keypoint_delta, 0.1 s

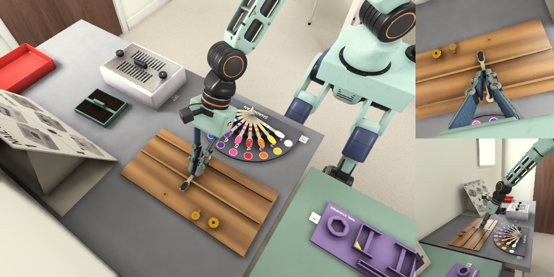R -46 631 352, -26 88 -39, -83 0 56, 8. Base. Camera 667, -2 82 57, 100 3 0

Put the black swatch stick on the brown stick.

R500496500494501504506501496 B500500500
